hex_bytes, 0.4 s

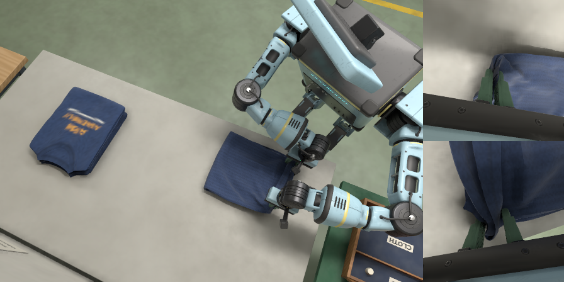R 333 1163 430, -18 98 9, -89 -20 40, 29. L 232 1116 244, -14 99 6, -90 -16 42, 5. Base. Camera 1980, 0 91 41, 100 0 0

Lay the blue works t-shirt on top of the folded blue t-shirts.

7FF83180773F80B804D0B800800800800800800FFF800800800
